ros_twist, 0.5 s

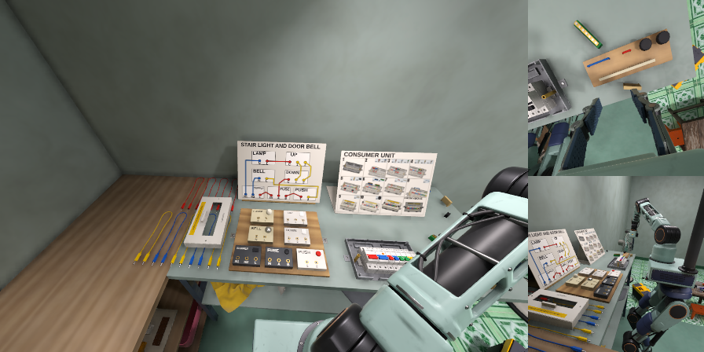R 269 -585 102, 0 4 -100, -10 -99 -4, 62. Base. Camera 4 139 696, 76 4 -65, 5 -100 0

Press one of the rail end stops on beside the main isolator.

twist: {linear: {x: -0.019, y: -0.063, z: -0.059}, angular: {x: -0.08, y: 0.00, z: -0.58}}
gripper: {position: 0.062}
cmd_vel: {linear: {x: 0.000, y: 0.000}, angular: {z: 0.000}}
